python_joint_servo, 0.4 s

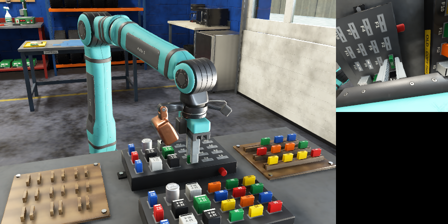R joints -24 -2 104 0 78 110, 586 236 52, 0 0 -100, 100 7 0, 18. Camera 1283 1 460, -91 22 -36, 23 97 0
arm.servo_j([-0.423, -0.030, 1.809, -0.003, 1.360, 1.925])
arm.gripper.move(0.018)

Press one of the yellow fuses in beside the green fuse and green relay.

arm.servo_j([-0.496, 0.012, 1.698, -0.003, 1.429, 1.998])
